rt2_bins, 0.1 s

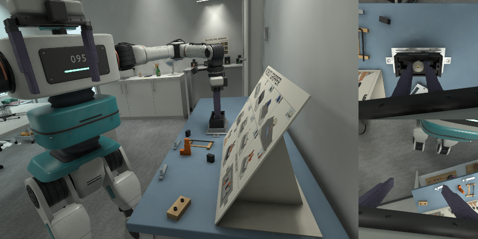R 300 -115 302, 0 0 -100, 0 100 0, 128. L 368 435 61, 0 0 -100, -55 83 0, 28. Base. Camera 811 -336 351, -62 72 -32, 78 62 -10

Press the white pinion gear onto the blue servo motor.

0 128 128 128 128 128 128 0 128 128 128 128 128 128 173 128 128 128
